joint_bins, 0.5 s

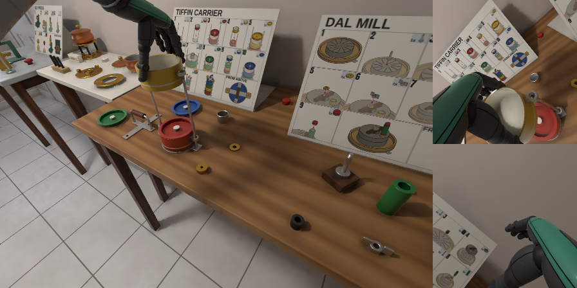R joints 70 69 -7 111 -118 79 -157, 561 -376 348, 53 0 -85, 85 0 53, 96, tips 15 -12 123, 21 106 124, 4 106 125, -13 107 122, -28 104 102. L joints 103 64 -58 100 78 -88 18, 572 300 223, 1 8 -100, -97 23 1, 96, tips 15 11 123, 22 -103 125, 4 -100 126, -13 -98 122, -28 -96 106. Torso joints 154. Base. Head 20 28. Camera 193 31 380, 69 30 -66, 33 -94 -8

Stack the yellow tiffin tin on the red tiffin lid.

128 128 128 128 128 128 128 255 128 128 128 128 128 128 128 128 128 128 128 128 128 128 128 124 131 127 132 126 132 129 219 128 128 128 128 128 128 128 128 128 128 128 128 128 128 128 128 128 128 128 128 128
